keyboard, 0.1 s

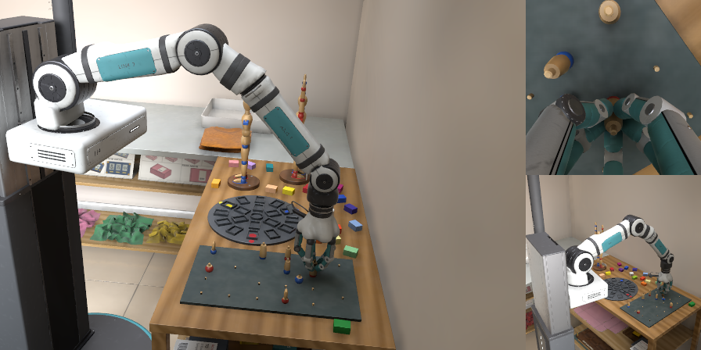R 181 743 1097, 0 100 0, 98 0 -19, 13, tips 0 -14 147, 13 -4 147, 9 12 147, -9 12 148, -14 -4 147. Base. Camera 790, 3 41 91, 100 -6 0

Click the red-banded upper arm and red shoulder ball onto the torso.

> r2 x13 thumb 0 3 -1 index -3 1 -2 middle -2 -3 -2 ring 2 -3 -2 little 3 1 -2
